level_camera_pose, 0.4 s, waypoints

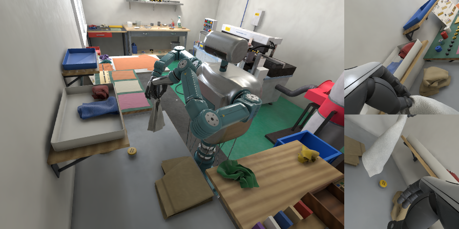R -103 598 1011, -7 99 -12, -46 -14 -88, 40, tips 15 20 124, 21 74 125, 4 74 125. L -49 438 741, -18 98 1, 98 18 -9, 0, tips 16 -36 125, 21 -49 125, 7 -48 124. Base. Camera 860, 4 59 80, 100 -7 0
R474649503493599488454486412040t500500500i500500500m500500500 L488609435482598501598518491000t500500500i500500500m500500500 B500500500

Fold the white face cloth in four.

Rt500499500 L486611440482598503598518487000t503466484i497522488m498509494
